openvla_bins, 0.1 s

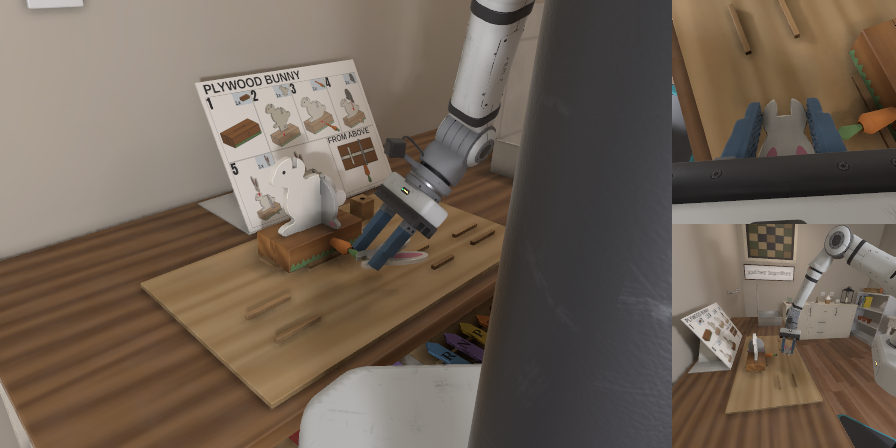R 51 44 806, -63 77 11, -43 -46 78, 41. Camera 473, 1 -89 -45

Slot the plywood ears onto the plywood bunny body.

126 124 128 135 116 127 71
